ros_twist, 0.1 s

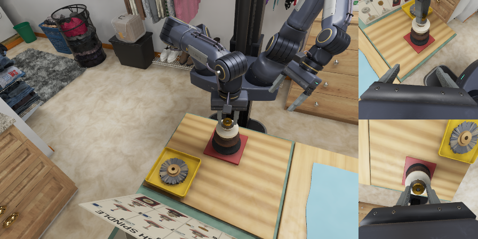R 515 103 168, 0 0 -100, 31 -95 0, 41. L 367 253 187, 40 -41 -82, -71 -71 0, 98. Base. Camera 1016 240 752, -56 -38 -74, -44 89 -12

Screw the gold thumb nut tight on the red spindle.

right_twist: {linear: {x: -0.004, y: 0.005, z: 0.005}, angular: {x: -0.02, y: -0.02, z: 0.05}}
right_gripper: {position: 0.024}
left_twist: {linear: {x: 0.000, y: 0.000, z: 0.000}, angular: {x: 0.00, y: 0.00, z: 0.00}}
left_gripper: {position: 0.098}
cmd_vel: {linear: {x: 0.000, y: 0.000}, angular: {z: 0.00}}
